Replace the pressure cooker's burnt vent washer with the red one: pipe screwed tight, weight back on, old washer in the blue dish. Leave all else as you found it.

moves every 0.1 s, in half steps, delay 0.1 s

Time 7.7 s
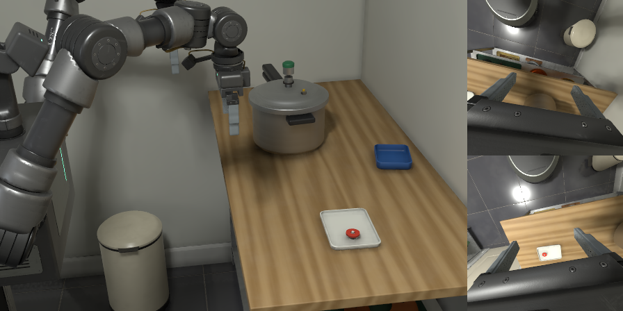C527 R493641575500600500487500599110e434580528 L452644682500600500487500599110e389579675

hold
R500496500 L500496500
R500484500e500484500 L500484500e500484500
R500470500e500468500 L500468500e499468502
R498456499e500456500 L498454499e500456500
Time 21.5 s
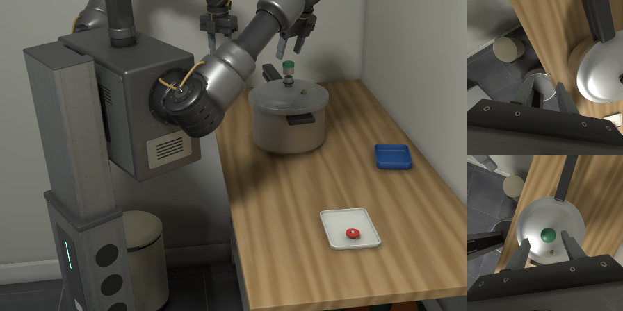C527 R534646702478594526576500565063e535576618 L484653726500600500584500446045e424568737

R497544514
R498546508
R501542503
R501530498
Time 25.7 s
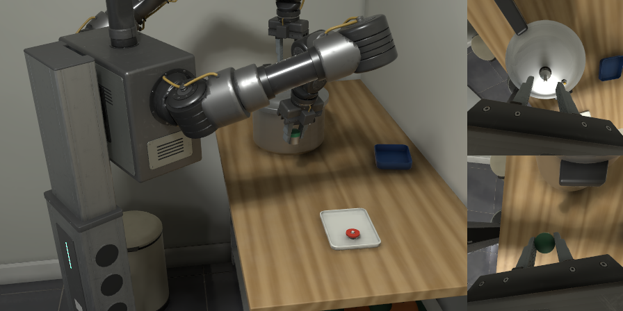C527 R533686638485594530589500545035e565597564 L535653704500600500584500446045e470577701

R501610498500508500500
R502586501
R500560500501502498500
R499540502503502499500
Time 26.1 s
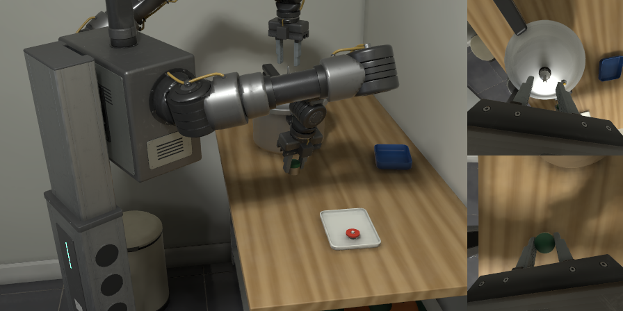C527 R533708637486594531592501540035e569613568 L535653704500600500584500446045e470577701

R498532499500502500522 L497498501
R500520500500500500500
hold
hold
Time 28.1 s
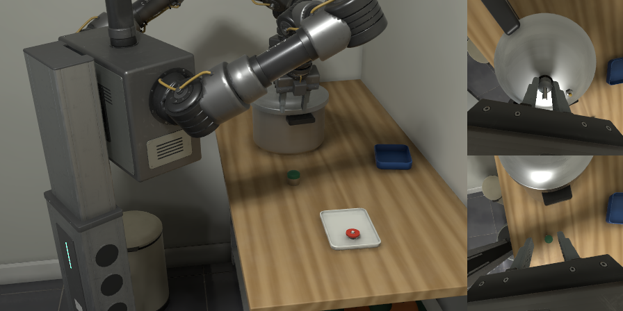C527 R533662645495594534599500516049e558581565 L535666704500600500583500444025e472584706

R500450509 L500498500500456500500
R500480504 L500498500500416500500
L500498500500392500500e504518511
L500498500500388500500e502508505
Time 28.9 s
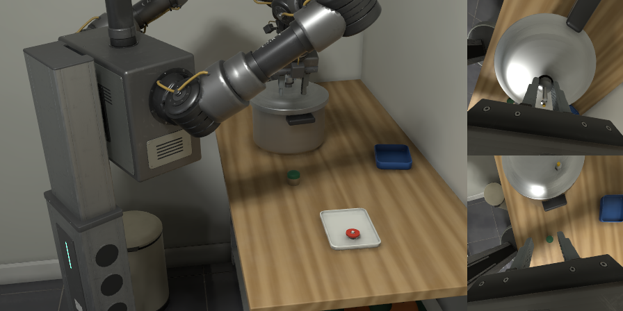C527 R533654646496594534599500511049e555574565 L535666704500600500584500554025e473586707

L502498501500386500500e499498497
L502496501500386500500e499496497
L502496501500388500500e501498498
L504496502500388500500e501498498
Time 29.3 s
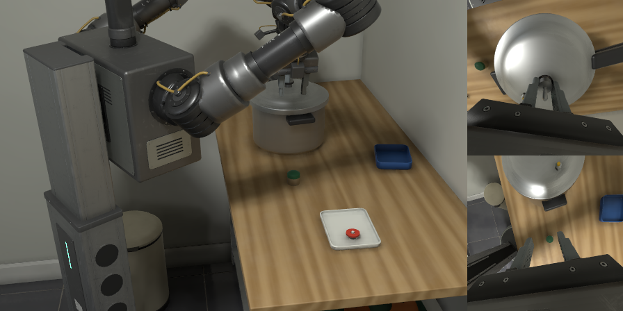C527 R533653646496594534599500511049e554575565 L535666704500600500521500598025e472586707

L504494502500388500500e501502498
L503494504500394500500e501502498
L503494504500430500500
hold
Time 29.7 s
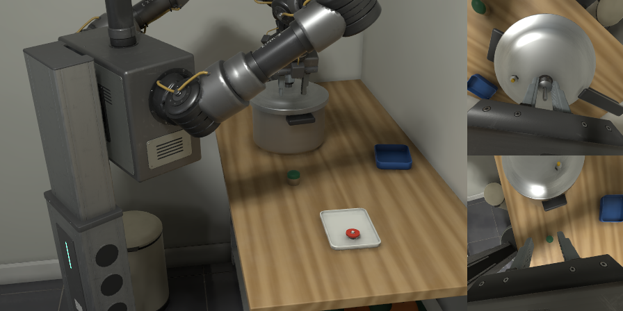C527 R533654646496594534599500511049e555574565 L535666704500600500450500587025e473587708

hold
hold
L503494504501500498510
L503494504501500498509
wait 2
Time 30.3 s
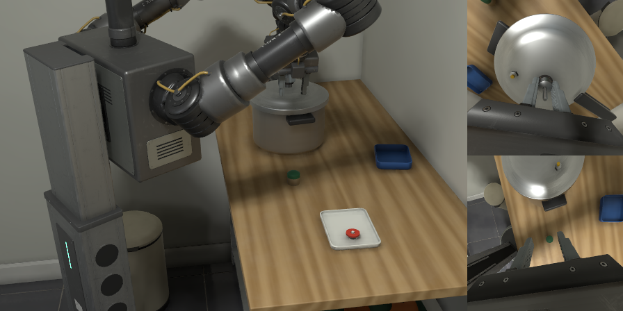C527 R533653646496594534599500511049e554574564 L535666704500600500444500583029e473587708

L500500500500526500500
L500500500500570500500
L498500499500604500500
L498500499500616500500e492472485
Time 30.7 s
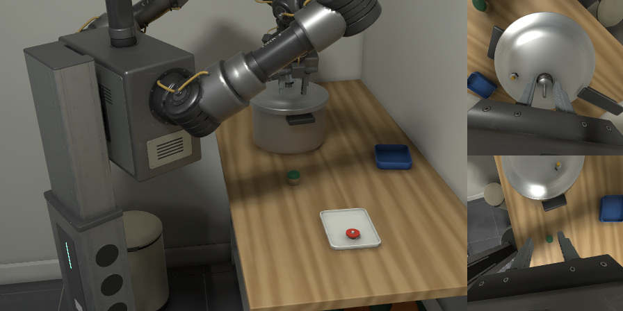C527 R533654646496594534599500511049e555574565 L535665704500600500463500593034e473586707

L500500500500616500500
L500500500500616500500
L500500500500618500500e497492496
L498500499500618500500e499498502
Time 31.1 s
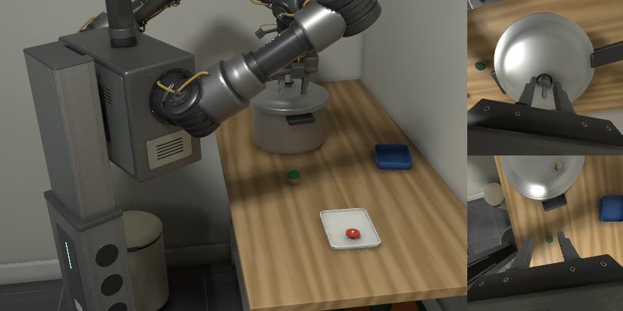C527 R533654646496594534599500511049e554575565 L535665704500600500541500591034e471581704

L500500500500618500500e499500502
L500500500500618500500e498498499
L500500500500618500500e498500499
L498500499500618500500e500500500
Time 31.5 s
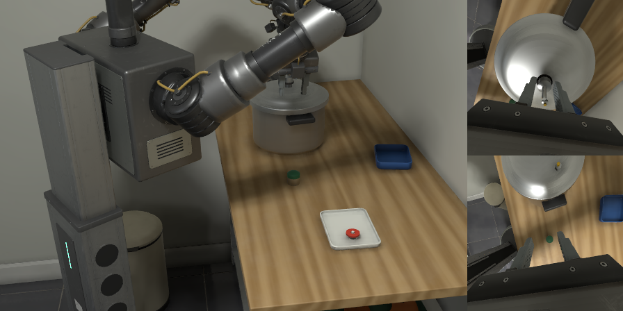C527 R533654646496594534599500511049e555574565 L535666704500600500595500531034e471581704

L500500500501618498500e499500502
L500498500501618498500e499500502
L500500500500618500500e500502500
L500500500500620500500e501500498
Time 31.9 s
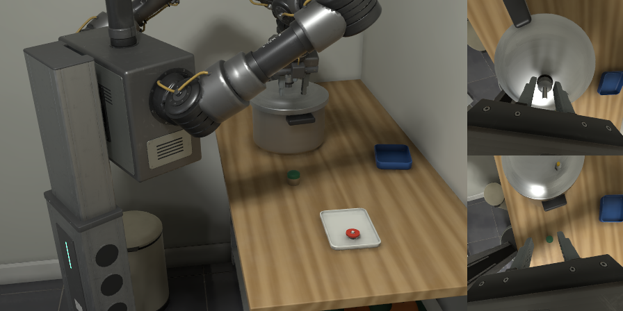C527 R533654646496594534599500511049e555574565 L535666704500600500588500452034e471581704

L500500500500618500500e500500500
L500500500500618500500e500500500
L500500500500616500500e500500500
L500500500500618500500e499500502
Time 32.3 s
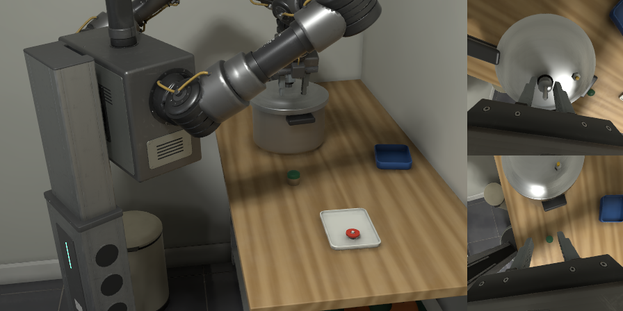C527 R533653646496594534599500511049e555574565 L535666704500600500524500403034e471581704

L500500500500616500500e499500502
L500500500500618500500e497500501
L498500499500618500500e498500499
L498500499500618500500e498498499
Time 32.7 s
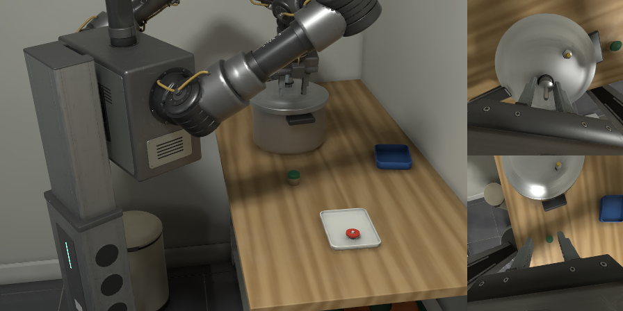C527 R533654646496594534599500511049e555574565 L535666704500600500445500416034e471581704

L500500500500618500500e500500500
L500500500500618500500
L500500500500618500500
L500500500500618500500
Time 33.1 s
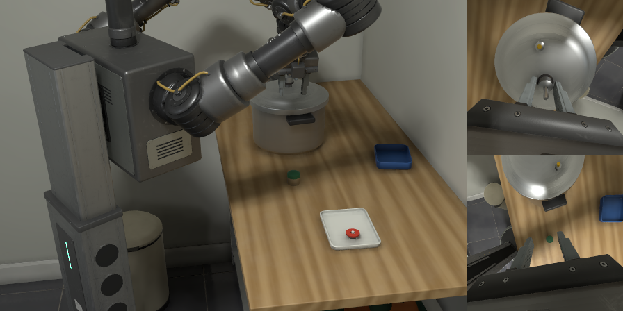C527 R533653646496594534599500511049e555574565 L535666704500600500401500483034e471580703

L498500499500594500500
L498500499500550500500
hold
hold
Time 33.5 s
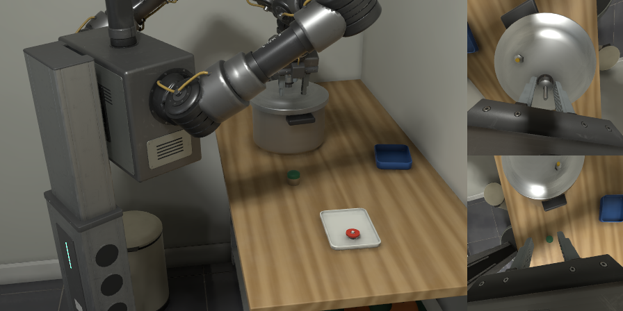C527 R533654646496594534599500511049e555574565 L535666704500600500410500544034e470577700

L502498501500498500466
L500498500
hold
hold
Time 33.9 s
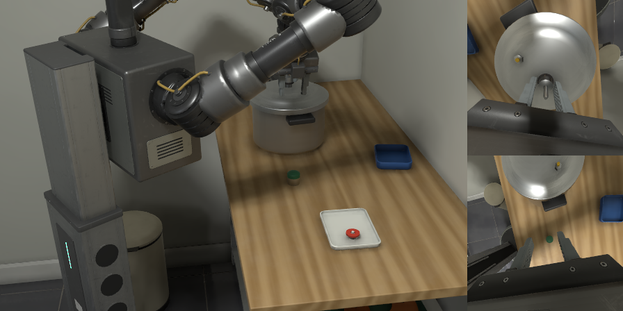C527 R533654646496594534599500511049e555574565 L535666704500600500411500545030e470577700

L500500500
hold
L500500500500476500500
L500500500500432500500
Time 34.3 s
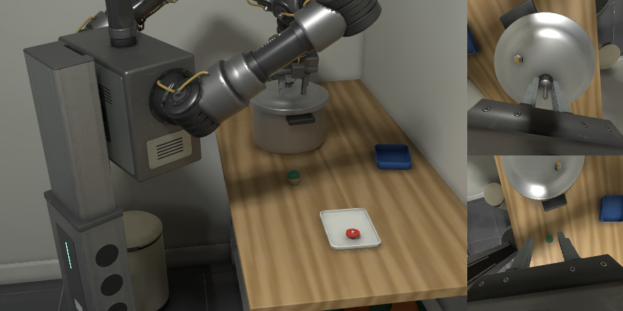C527 R533654646496594534599500511049e555574565 L535666704500600500410500543025e470577700

L500500500500398500500
L500500500500384500500
L500500500500382500500
L500500500500382500500
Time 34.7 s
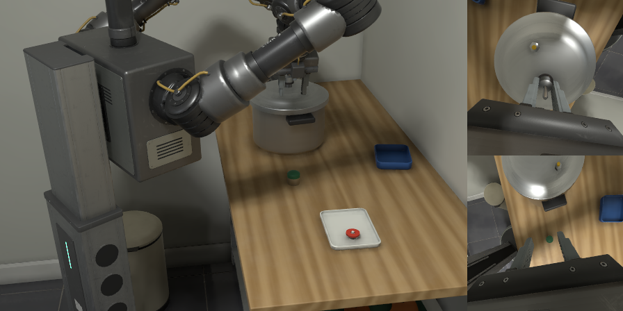C527 R533654646496594534599500511049e555574565 L535666704500600500403500476025e471580703

L502500501500382500500
L502500501501382498500
L502500501501382498500
L502500501500382500500e503514508
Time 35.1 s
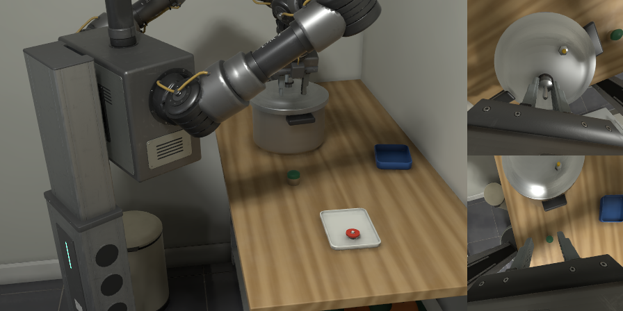C527 R533653646496594534599500511049e555574565 L535666704500600500451500413025e472585706

L502500501500380500500e500500500
L502500501500382500500e498498499
L502500501500382500500e500500500
L504500502500382500500e500500500
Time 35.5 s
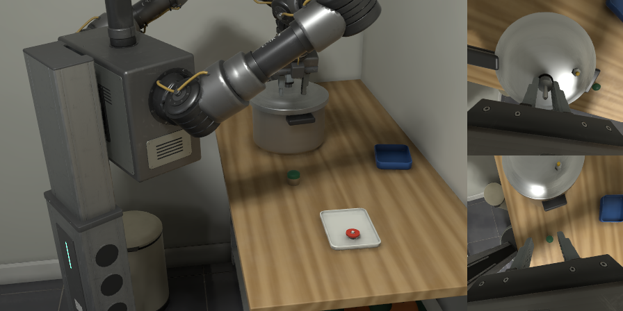C527 R533654646496594534599500511049e555574565 L535666704500600500531500405025e473586707

L503500504500382500500e500500500
L503500504500382500500e500502500
L503500504500382500500e500500500
L501500503500382500500e500498500
